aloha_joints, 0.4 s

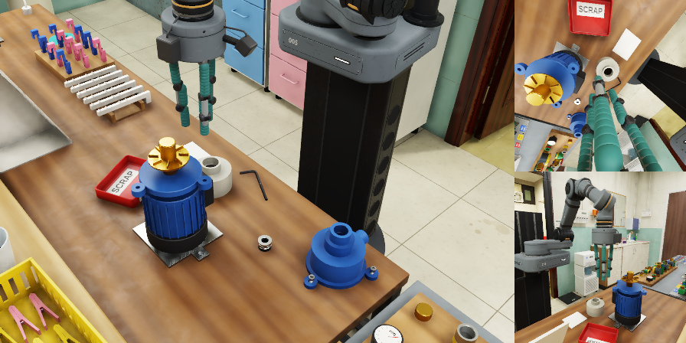R joints -64 78 29 91 -19 70 -10, 510 40 183, 1 0 -100, -41 -91 0, 34. Torso joints 752. Base. Camera 1048 639 732, -58 -50 -64, -66 75 1
[-1.110, 1.369, 0.507, 1.581, -0.338, 1.224, -0.176, 0.27, 0.752, 0.000, 0.000, 0.000]

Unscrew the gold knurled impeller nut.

[-1.043, 1.250, 0.532, 1.371, -0.425, 1.459, 0.690, 0.27, 0.752, 0.000, 0.000, 0.000]
